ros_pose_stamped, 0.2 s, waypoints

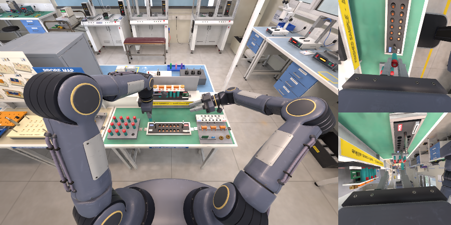R 534 -133 166, 0 91 -42, -100 0 0, 32. L 485 108 160, 0 0 -100, -100 0 0, 17. Base. Head 0 50. Camera 51 -1 696, 64 0 -77, 0 -100 0
right_pose: {position: {x: 0.5338, y: -0.1330, z: 0.1656}, orientation: {x: -0.596, y: 0.596, z: 0.379, w: 0.380}}
right_gripper: {position: 0.0323}
left_pose: {position: {x: 0.4848, y: 0.1080, z: 0.1603}, orientation: {x: -0.707, y: 0.707, z: 0.003, w: 0.000}}
left_gripper: {position: 0.0169}
base: {forward: 0.0000, left: 0.0000, turn_left: 0.000}
head: {pan: -0.001, tilt: 0.871}

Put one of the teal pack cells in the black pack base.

right_pose: {position: {x: 0.5339, y: -0.1334, z: 0.1655}, orientation: {x: -0.596, y: 0.596, z: 0.379, w: 0.380}}
left_pose: {position: {x: 0.5008, y: 0.0685, z: 0.1596}, orientation: {x: -0.707, y: 0.707, z: 0.001, w: 0.000}}
left_gripper: {position: 0.0001}
base: {forward: 0.0001, left: -0.0002, turn_left: 0.000}
